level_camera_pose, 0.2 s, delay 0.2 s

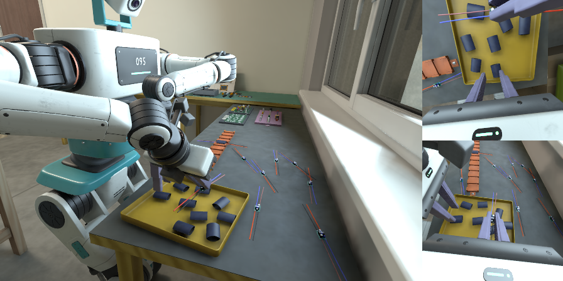R -10 283 485, 31 72 62, 89 0 -45, 10. L -124 332 561, 0 100 0, -35 0 -94, 39. Base. Camera 378, 1 34 94, 100 -3 0
R498571371531572562589500455010 L469583390500600500465500406039 B500500500

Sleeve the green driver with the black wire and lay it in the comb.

R498571371531572562589500455007 L468583387500600500473500404039
